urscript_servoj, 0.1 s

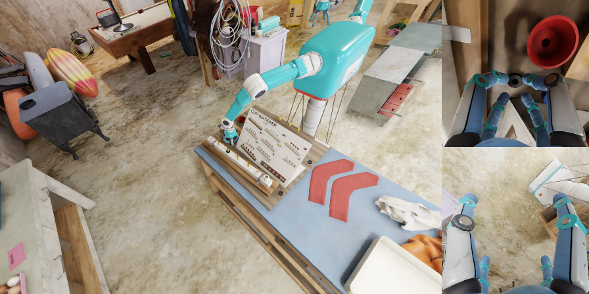R joints 71 98 -39 124 119 -105 -39, 309 -373 1256, 0 1 -100, 1 100 1, 126, tips 0 -73 123, 72 0 123, 0 72 123, -72 0 123. L joints 48 97 -109 85 -60 31 -55, 234 665 864, 1 -1 -100, 82 -57 1, 32, tips 0 23 123, 22 0 123, 0 -22 123, -22 0 123. Torso joints 562. Base. Camera -416 1179 1849, 53 -34 -78, -67 -73 -14
servoj([1.2343, 1.7064, -0.6793, 2.1584, 2.0716, -1.8255, -0.6797]) # right
rq_move(0) # right
set_thumb([0.000, -0.073, 0.123]) # right
set_index([0.072, 0.000, 0.123]) # right
set_middle([0.000, 0.072, 0.123]) # right
set_ring([-0.072, 0.000, 0.123]) # right
servoj([0.8416, 1.6952, -1.9018, 1.4898, -1.0512, 0.5367, -0.9654]) # left
rq_move(191) # left
set_thumb([0.000, 0.023, 0.123]) # left
set_index([0.022, 0.000, 0.123]) # left
set_middle([0.000, -0.022, 0.123]) # left
set_ring([-0.022, 0.000, 0.123]) # left
set_torso([0.562])
set_base([0.000, 0.000, 0.0000])

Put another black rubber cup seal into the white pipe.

servoj([0.8080, 1.6526, -1.8964, 1.4523, -1.0268, 0.5094, -0.9829]) # left
rq_move(190) # left
set_index([0.023, 0.000, 0.123]) # left
set_middle([0.000, -0.022, 0.124]) # left
set_ring([-0.023, 0.000, 0.123]) # left
set_base([0.000, 0.000, -0.0002])
